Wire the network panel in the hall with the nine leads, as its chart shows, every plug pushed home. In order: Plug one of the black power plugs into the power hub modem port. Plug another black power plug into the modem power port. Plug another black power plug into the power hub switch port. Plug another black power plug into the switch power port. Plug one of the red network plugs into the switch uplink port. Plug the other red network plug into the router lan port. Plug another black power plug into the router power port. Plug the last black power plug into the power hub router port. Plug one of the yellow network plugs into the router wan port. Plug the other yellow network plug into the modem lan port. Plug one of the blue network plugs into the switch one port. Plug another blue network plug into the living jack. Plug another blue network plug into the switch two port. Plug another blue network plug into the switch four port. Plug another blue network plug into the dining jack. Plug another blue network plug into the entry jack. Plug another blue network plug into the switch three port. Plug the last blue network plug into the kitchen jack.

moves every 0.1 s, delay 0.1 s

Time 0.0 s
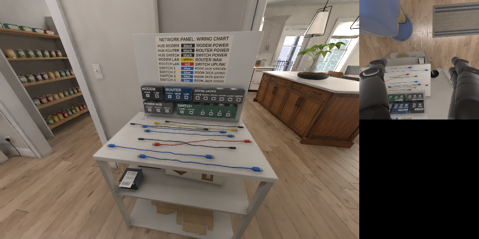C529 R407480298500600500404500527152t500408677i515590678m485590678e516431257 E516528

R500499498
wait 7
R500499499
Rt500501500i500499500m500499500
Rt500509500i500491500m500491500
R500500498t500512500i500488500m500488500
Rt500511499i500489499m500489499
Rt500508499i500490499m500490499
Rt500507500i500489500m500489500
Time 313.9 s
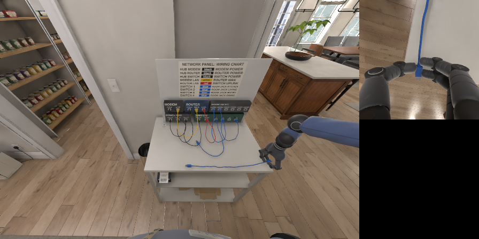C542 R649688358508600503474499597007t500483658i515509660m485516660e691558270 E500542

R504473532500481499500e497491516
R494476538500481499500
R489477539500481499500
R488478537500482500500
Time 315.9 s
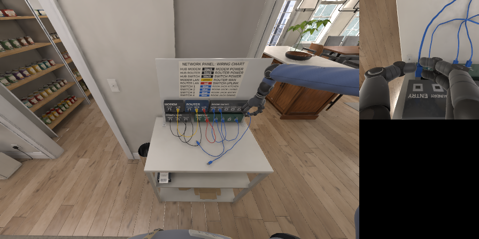C542 R636655435498600509400498503007t500483658i515509660m485516660e662541324 E500542

R499498498501500500500
R499498498
hold
hold
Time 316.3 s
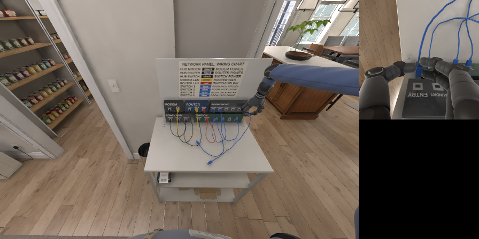C542 R636655436498599510400498503007t500483658i515509660m485516660e662541324 E500542

hold
hold
R500498504499498500500
R500498510497497501500
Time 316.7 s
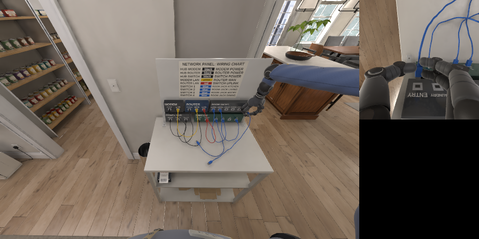C542 R636655437498600509400498502007t500483658i515509660m485516660e661541325 E500542

R499498512498498500500
R499498511
R499498508
R499498506500500500500
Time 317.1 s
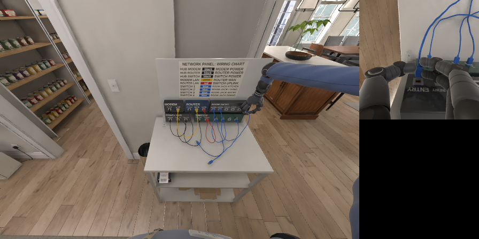C542 R636655441498600507400498500007t500483658i515509660m485516660e656541330 E500542

R499497504
hold
R499499502
hold
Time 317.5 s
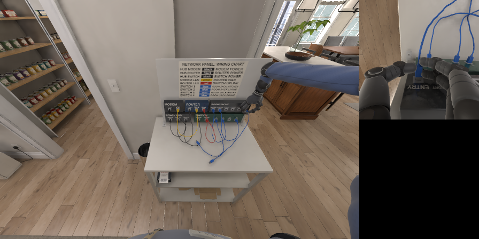C542 R636655443497600507400497500007t500483658i515509660m485516660e655542332 E500542

hold
hold
hold
R499498502
R499498504
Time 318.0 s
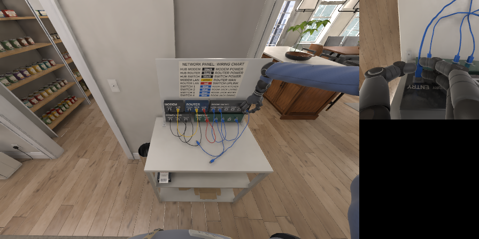C542 R636655443497600508400497500007t500483658i515509660m485516660e656542332 E500542

R498498506
R498499506
R498498507500499500500
R499499509
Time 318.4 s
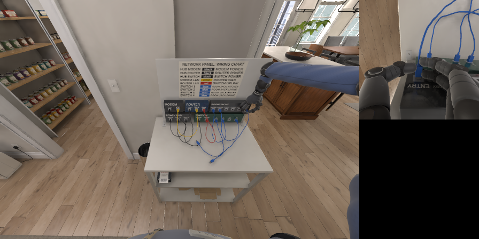C542 R636655444497600507400497500007t500483658i515509660m485516659e655542333 E500542

R499499510
R498499510
R499499508
R499499508
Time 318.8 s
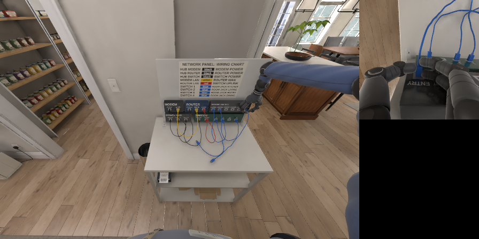C542 R636655446497600507400497499007t500483658i515509660m485516660e653542335 E500542

hold
hold
R499499502
R499499496
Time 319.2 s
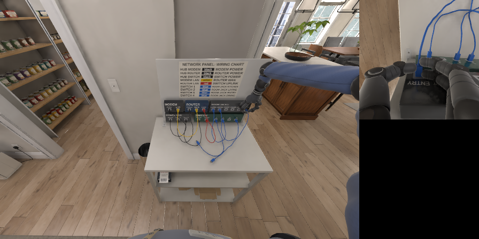C542 R636655447497600508400497499007t500483658i515509660m485516660e653542335 E500542

Rt500509495i500494496m500492496
R499499497t500502498i500503499m500499499
Rt500497500i500509500m500503500
Rt500496501i500510501m500504501
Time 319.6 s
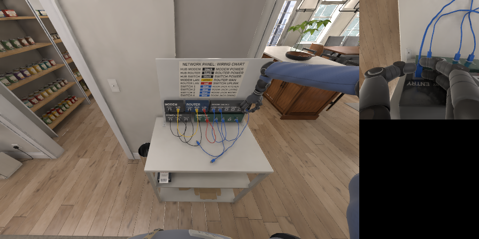C542 R636655444497600508400497499009t500483658i515511659m485516659e654542333 E500542

Rt500496501i500509501
Ri500503501m500502501
Rt500499500
R499496498i500499500m500499500
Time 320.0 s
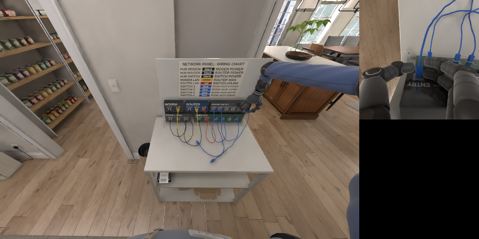C542 R636655444497600507400497499019t500479659i515520660m485520660e654542333 E500542

R499492495t500501500m500499500
R498487491t500498500i500502500m500502500
R495486482500498500500t500498500
R491489475500495500500e512493486
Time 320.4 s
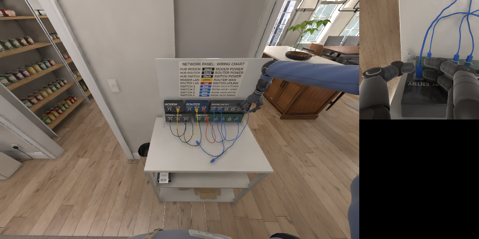C542 R636652441497600507400497499020t500478659i515520660m485520660e657540329 E500542

R486496472500490500500e512496486
R481500473500484500500
R479505474499482500500
R478507477499482500500
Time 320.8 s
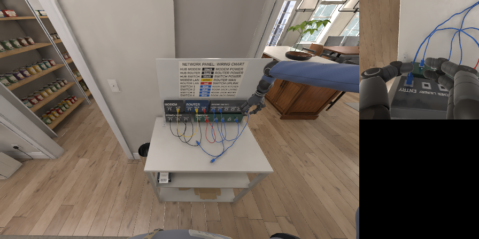C542 R629651430497600507402498481022t500477659i515522661m485522660e663538323 E500542

R477508478499481500500
R476508477499481500500
R477507477500482501500
R477508477500482501500e503500496
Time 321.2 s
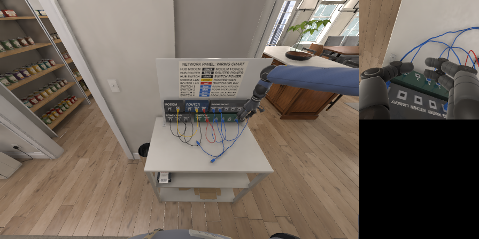C542 R620655421496600506411499455022t500477659i515522661m485522660e665539319 E500542

R478508477500482500500e501501499
R476508477500481500500e501502499
R476508478499481501500
R477508478499481501500
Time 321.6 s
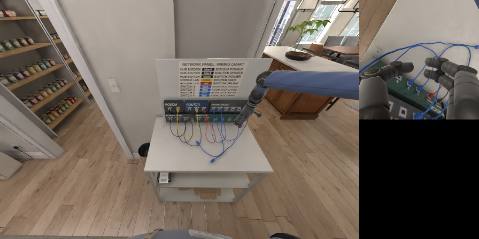C542 R610660412494600504427499432022t500477659i515522661m485522660e666539319 E500542

R477508478500482500500
R477508477500482500500
R476508477500481500500
R476508477500481501500
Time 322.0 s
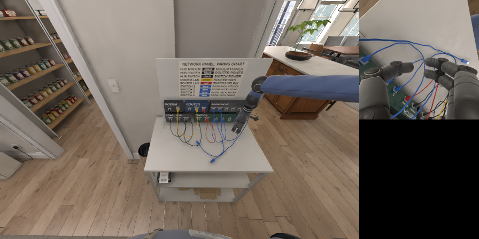C542 R601664402494600503449499414022t500477659i515522661m485522660e666540319 E500542

R477508477500482501500
R477508478500482500500e496501505
R477508478500482500500e494500507
R476508478499482500500
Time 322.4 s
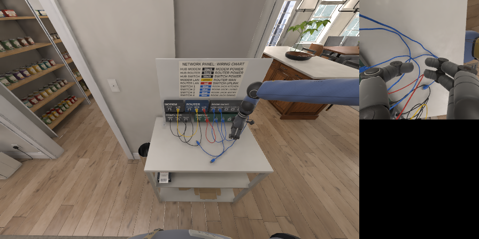C542 R591668393493600501475499403022t500477659i515522661m485522660e665540321 E500542

R477508477499482501500
R477508477500482501500
R477508478500482501500
R477508478500481500500
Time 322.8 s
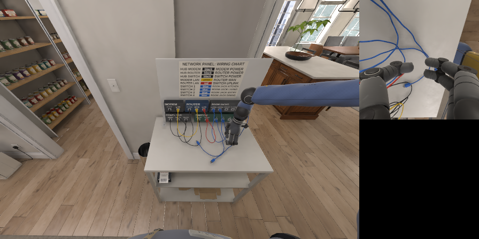C542 R581672383493600499502499400022t500477659i515522661m485522660e663541323 E500542

R477508478500482500500e493502509
R477508478500482501500e492503509
R477507478500482501500e491502510
R477508477500482500500e491504511
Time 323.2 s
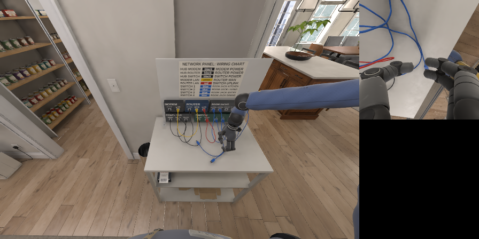C542 R572676374493600497530499404022t500477659i515522661m485522660e659541328 E500542

R477508478500482500500e491507511
R477510478500481501500e490507511
R478510479500482501500
R479512479500483500500
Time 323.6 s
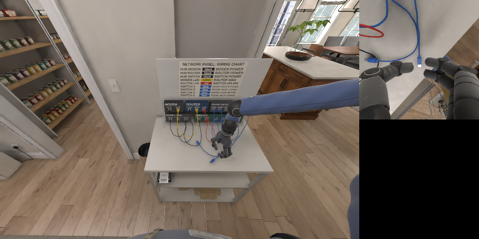C542 R562681365494600496555500416022t500477659i515522661m485522660e653544334 E500542

R484515484500487500500
R488515488500491500500
R494509494
hold
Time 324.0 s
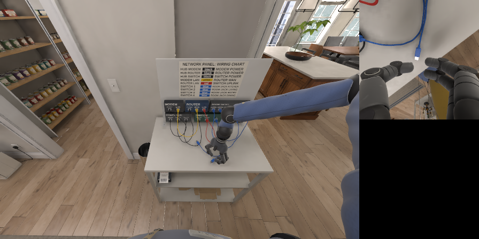C542 R556688359495600495569499427022t500477659i515522661m485522660e649547339 E500542

hold
hold
R502503503500502500500
R505509507500504500500
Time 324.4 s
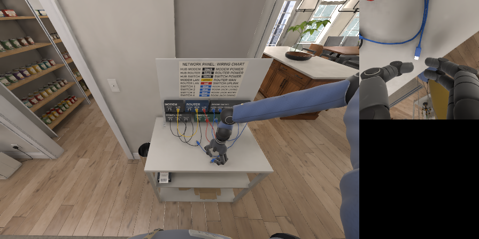C542 R556688359495600495568500427022t500477659i515522661m485522660e650548338 E500542

R507515509500505501500
R507518510500505501500e507520494
R506517507500504500500
R503515504500503500500
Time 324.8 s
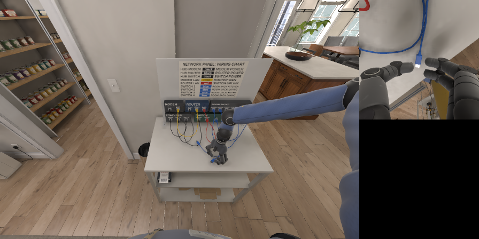C542 R559695364494600494563499422022t500477659i515522661m485522660e651554337 E500542

R500513502e504518496
R499511500
R500510498
R499508499
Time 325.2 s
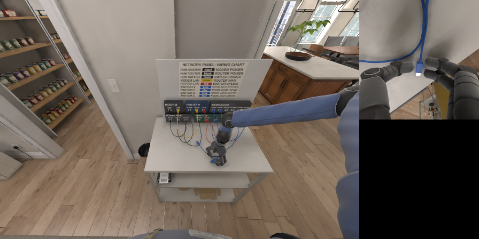C542 R560702365494600494562499421022t500477659i515522661m485522660e651561337 E500542

R499503499
hold
R499500499
hold
Rt500505500i500497501m500495500
Rt500506500i500496501
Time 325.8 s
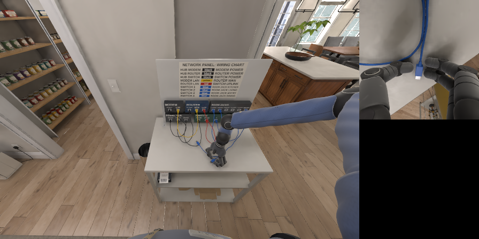C542 R560704365494600495561500421022t500477659i515521659m485522660e651562337 E500542

Ri500496501m500494500
Rt500504500i500496501m500494500
Rt500498500i500496501m500499500
R499499499i500496501
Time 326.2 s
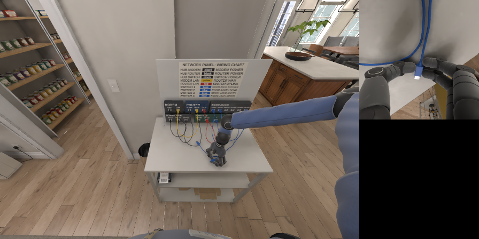C542 R560704365494600495561500421011t500482659i515516659m485516661e651562337 E500542

Ri500496501m500501499
Ri500496501
Ri500496500
Ri500496501
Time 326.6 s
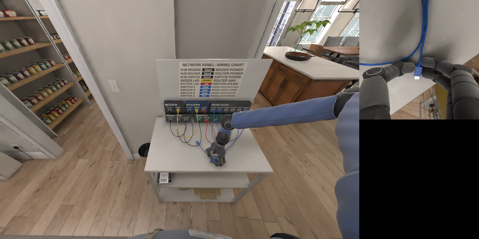C542 R560704365494600495561500421012t500480659i515512660m485517660e651562337 E500542

Ri500496501
Rt500503499i500499500m500498499
Rt500506498i500499499m500496498
Rt500508497i500497498m500494498
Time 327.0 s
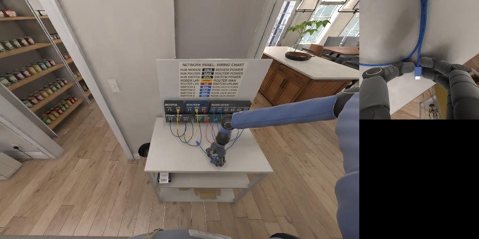C542 R560704365494600495561500421010t500480658i515510660m485516660e651562337 E500542

hold
hold
R499495499t500509495i500493497m500492496
R499490499t500513493i500490495m500489494
